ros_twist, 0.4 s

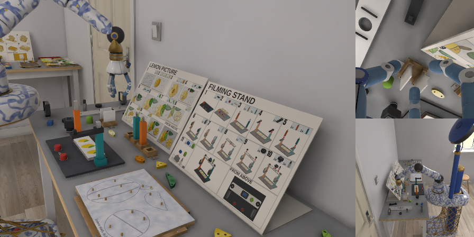R 551 -5 128, 0 -1 -100, 6 -100 1, 47, tips 0 -31 146, 27 16 146, -27 16 146. Base. Camera 79 -1246 476, 51 79 -33, 85 -53 4

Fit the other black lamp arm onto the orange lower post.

twist: {linear: {x: 0.209, y: 0.165, z: -0.082}, angular: {x: -0.01, y: -0.01, z: 0.92}}
gripper: {position: 0.047}
thumb: {thumb_x: 0.000, thumb_y: 0.000, thumb_z: 0.000}
index: {index_x: 0.000, index_y: 0.000, index_z: 0.000}
middle: {middle_x: 0.000, middle_y: 0.000, middle_z: 0.000}
cmd_vel: {linear: {x: 0.000, y: 0.000}, angular: {z: 0.000}}
